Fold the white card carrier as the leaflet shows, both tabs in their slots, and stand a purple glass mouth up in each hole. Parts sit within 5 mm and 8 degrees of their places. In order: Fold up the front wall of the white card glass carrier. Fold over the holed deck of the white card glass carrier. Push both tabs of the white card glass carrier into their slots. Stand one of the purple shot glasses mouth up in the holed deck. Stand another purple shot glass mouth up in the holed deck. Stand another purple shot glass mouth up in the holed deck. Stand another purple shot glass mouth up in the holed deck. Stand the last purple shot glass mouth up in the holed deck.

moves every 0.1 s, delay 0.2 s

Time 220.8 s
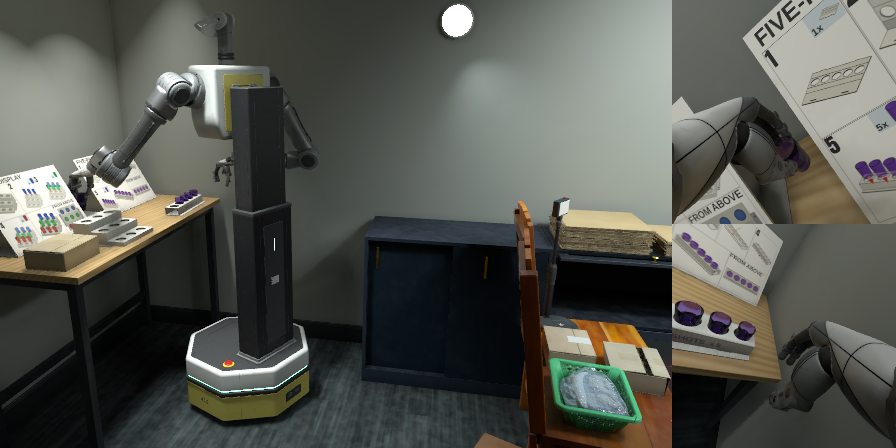C516 R353639914483598512421479557053t513516634i526585635m507585635r489544571e468599876 L217636824482598503597519484033t515474634i526424635m506425635r489453560e292594739

L553489506500508499500t503466487m500515494
L554491508500509499500t502468488i497517495m500514495
L555494510499509499500t502470489i497516495m500513495e513507497
L554496512499508500500t502471491i497515496m500513496e512508501
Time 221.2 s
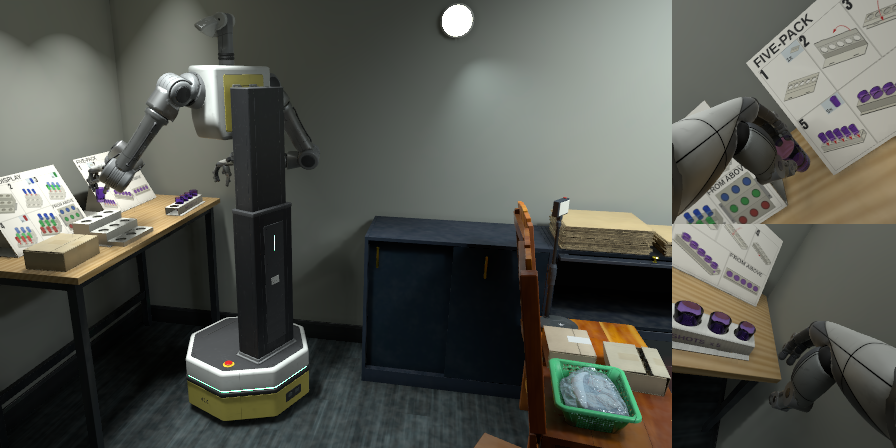C516 R352639914483598512421479557053t513516634i526585635m507585635r489544571e467600876 L239630826482598505595519473032t515473634i526425635m506425635r489453560e298597732

L554498514500508500500t501472491i498514496m500512496e514509504
L554499515500509499500t501473491
L554501514500509499500t501473492i498513496m500511496
L554503514500508499500t501474492
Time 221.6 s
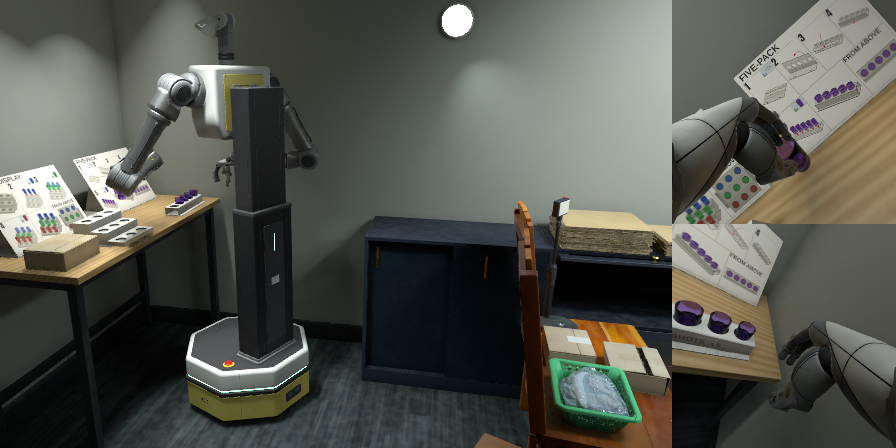C516 R353639914483598512421479557053t513516634i526585635m507585635r489544571e467599876 L261629831482598507591519462032t515474634i526425635m507425635r489453560e304601732

L553504514500508499500t501473492e517510510
L552505514500509499500t501472491i498514497m500512496e515509510
L552507513500509500500t502470490i498515496m500513496e517509509
L550509513500508500500t502469490e519509511
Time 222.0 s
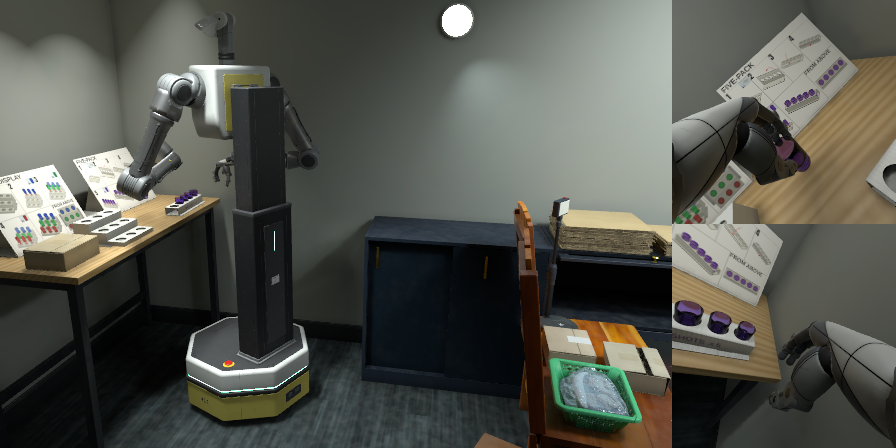C516 R353639914483598512421479557053t513516634i526585635m507585635r489544571e467599876 L284630838484598509585519452033t515474634i526425635m507425635r489453560e312605736

L542512517500506499500t502469490i497516496e517508515
L533514522500505499500t502470490m499513495e514507520
L520515525t502470490i497515496e509505523
L509513524t502471490
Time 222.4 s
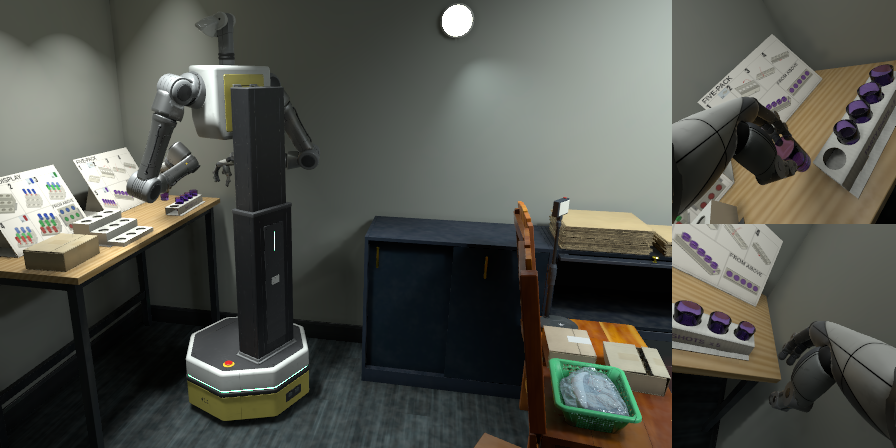C516 R353639914483598512421479557053t513516634i526585635m507585635r489544571e467599876 L304634845484598510580519442032t515473634i526425635m507425635r489453560e320609740

L503508515t502471491
Lt502470490i498516496
Lt502470490
Lt501470490
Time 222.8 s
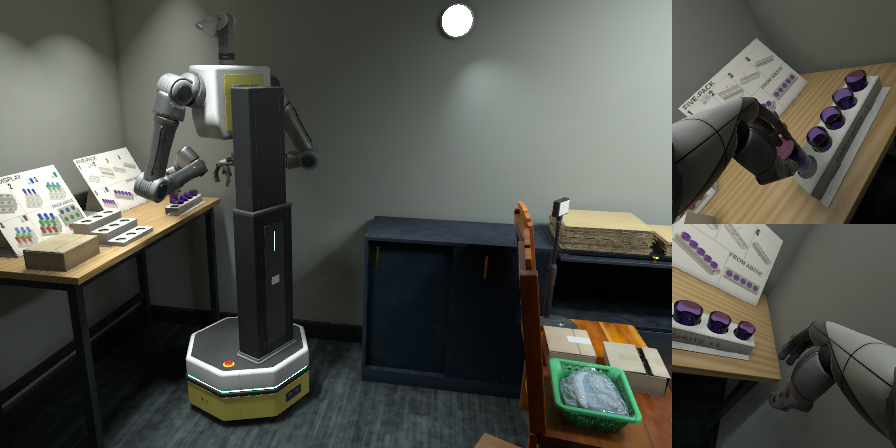C516 R353639914483598512421479558053t513516634i526585635m507585635r489544571e467599876 L309639855485598510578518440032t515473634i525424635m506425635r489453560e323611749

Lt501470490
Lt501470490
Lt501471490i498515496
Lt501471491
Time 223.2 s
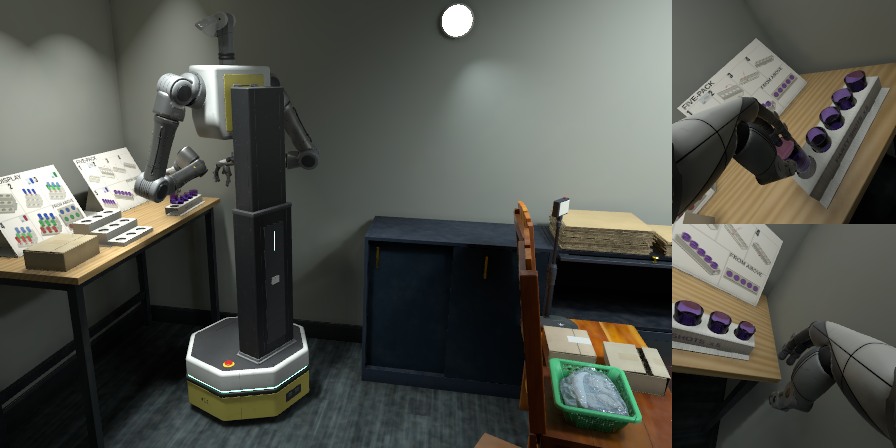C516 R353639914483598512421479557053t513516634i526585635m507585635r489544571e467599876 L309639855485598510578518440032t515473634i526424635m506425635r489453560e323611749

Lt501471491
L500499498t501471491
Lt501471491m501512496
Lt501471491
Lt501471491
Lt501471491
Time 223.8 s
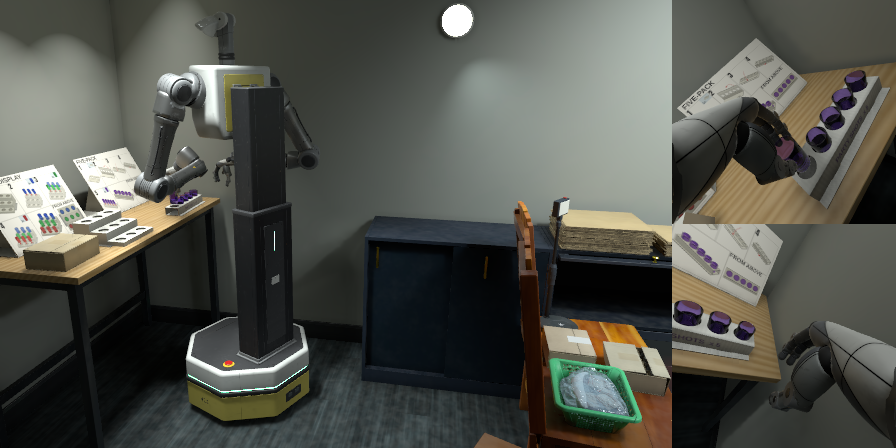C516 R353639914483598512421479557053t513516634i526585635m507585635r489544571e467599876 L309639855485598510578518440032t515474634i526424635m506425635r489453560e323611749

L500506498t500472491
L500517498t500472491i498514496
L501524498t500472491m500511496
L501525498t500472491e501500496
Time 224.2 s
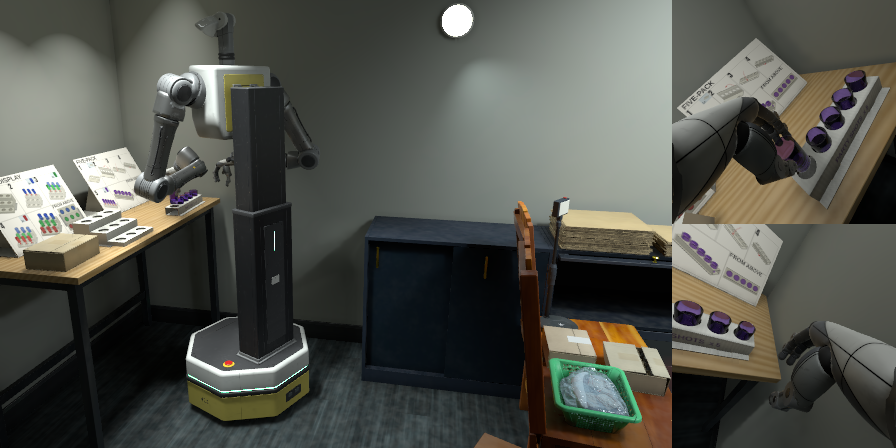C516 R353639914483598512421479557053t513516634i526585635m507585635r489544571e467599876 L309640855485598510578518440033t515474634i526425635m507425635r489453560e323611748

L500520499t501472491
L499514499t501472491m499512496
L500509499t501471491
Lt501472491
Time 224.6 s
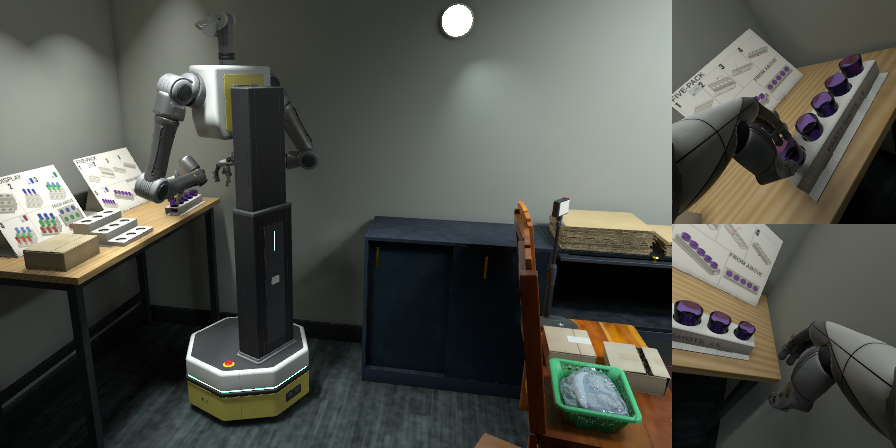C516 R353639914483598512421479557053t513516634i526585635m507585635r489544571e467599876 L309650855485598510578518440033t515474634i526425635m507425635r489453560e324611747

Lt501470490i497516496m500514496
Lt501468489i497517495m500515495
Lt501467488i497518495
L501503498t500483496i499509498m500508498
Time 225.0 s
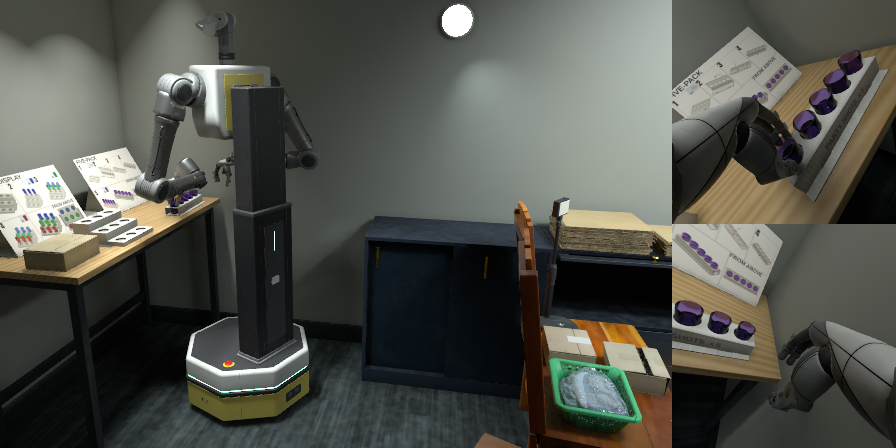C516 R353639914483598512421479557053t513516634i526585635m507585635r489544571e467599876 L309652855485598511578518440032t515473634i526424635m506425635r489453560e324611747

L502503498t500501500i501500500m500501500
L502503497m500499500
L503503497t500501500i499500500
Lt500502501i499500500
Lt499503501m500501500
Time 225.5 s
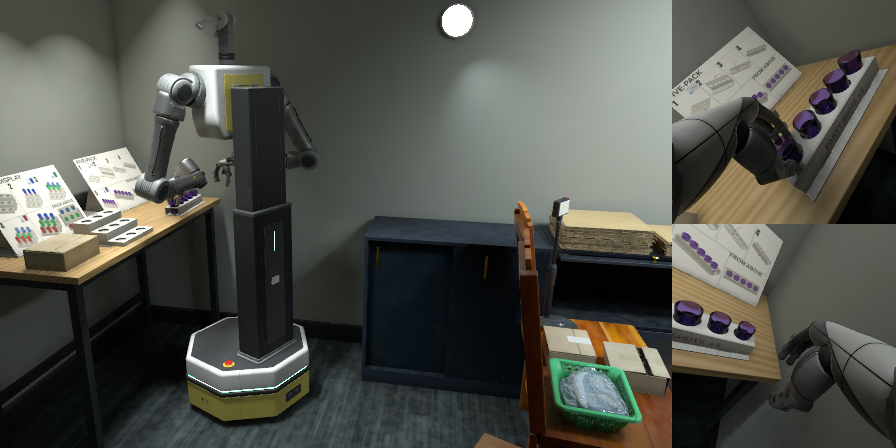C516 R353639914483598512421479557053t513516634i526585635m507585635r489544571e467599876 L309652855485598511578518440035t515473633i527422635m506422635r489453560e324611747

L502495497t499508500i500497499m500497499
L504481497t498515500i499493499m500492499r500502505
L504467497t498515500i499489500m500489500r500503507e497499502
L504460496t498511500i500490500m500490500r500503507e495499505
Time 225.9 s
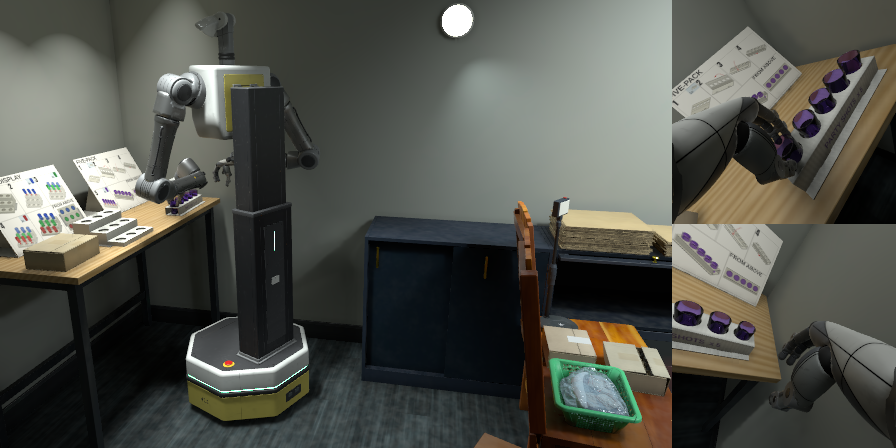C516 R353639914483598512421479557053t513516634i526585635m507585635r489544571e467599876 L310652854485598510578518440038t514475634i526420635m506421635r489453560e325611746

L504457495t499505500i500495500r500501506e496499507
L505451495e498500512
L505451496e498500515
L505458496r500500501e498500517
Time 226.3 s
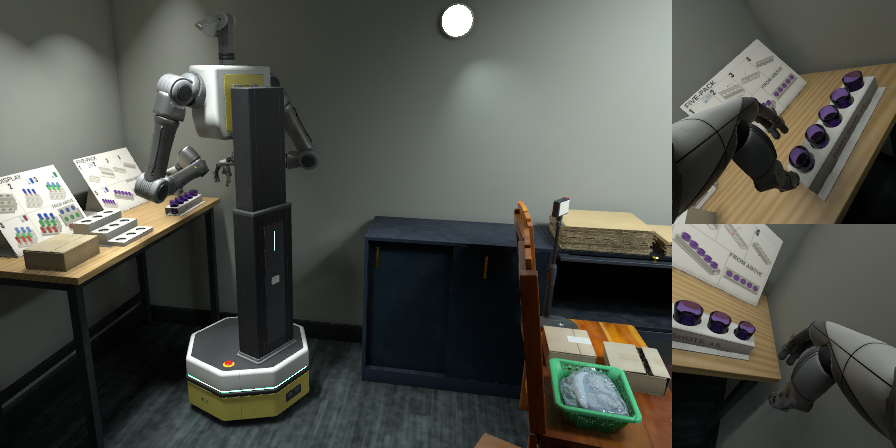C516 R353639914483598512421479557053t513516634i526585635m507585635r489544571e467599876 L311636853485598511578518440065t512490633i526408635m506409635r490457569e323611747

L503470497
L502485498
hold
hold
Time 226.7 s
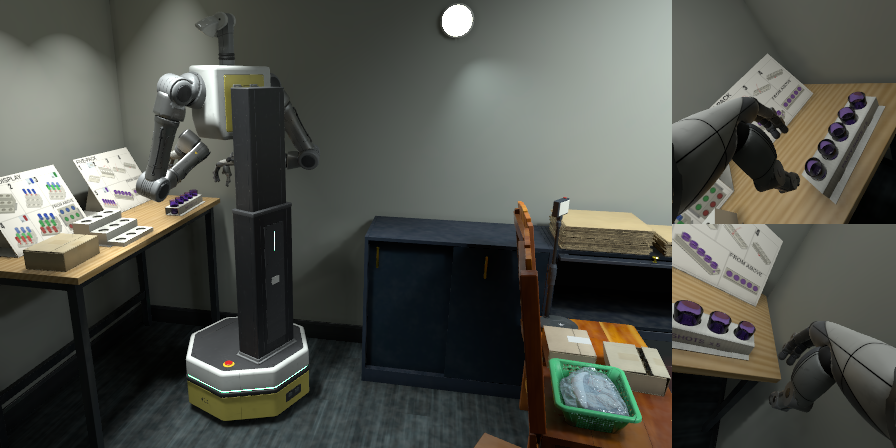C516 R353639914483598512421479557053t513516634i526585635m507585635r489544571e467600877 L313619852485598511578518440066t512490633i526408635m506408635r489457571e323611753

hold
hold
hold
hold
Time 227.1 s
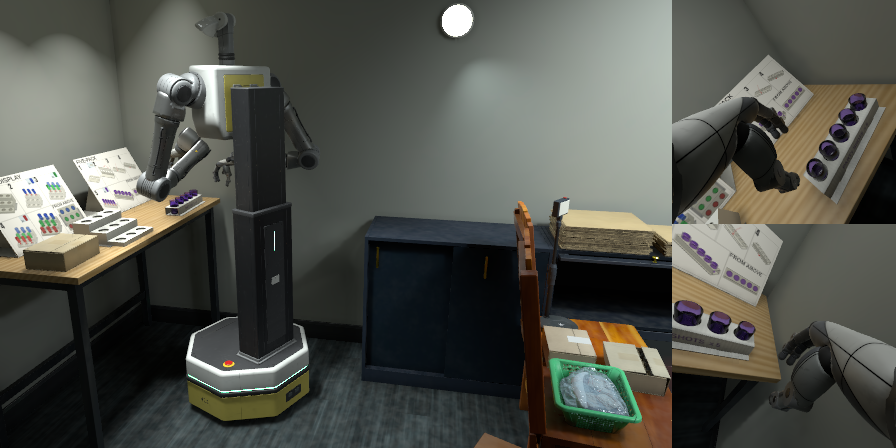C516 R353639914483598512421479557053t513516634i526585635m507585635r489544571e467600877 L313618852485598510578518440066t512490633i526408635m506408635r489457571e323611754

hold
hold
hold
hold
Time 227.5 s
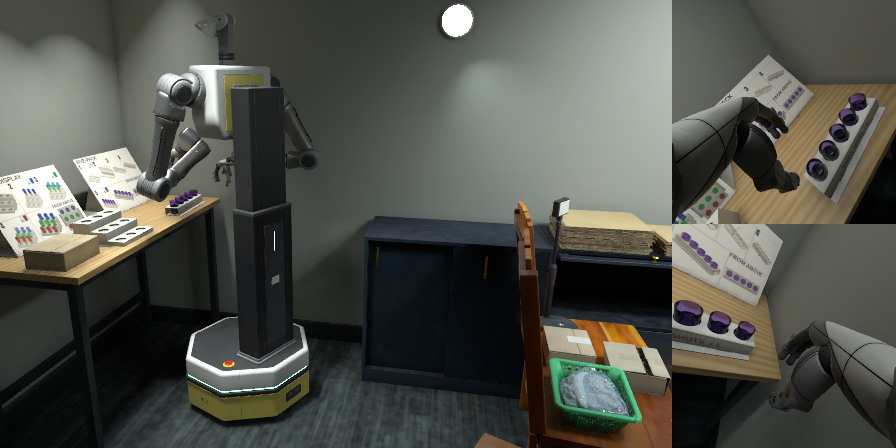C516 R353639914483598512421479557053t513516634i526585635m507585635r489544571e467600877 L313618852485598510578518440066t512490633i526408635m506408635r489457571e323611754

done
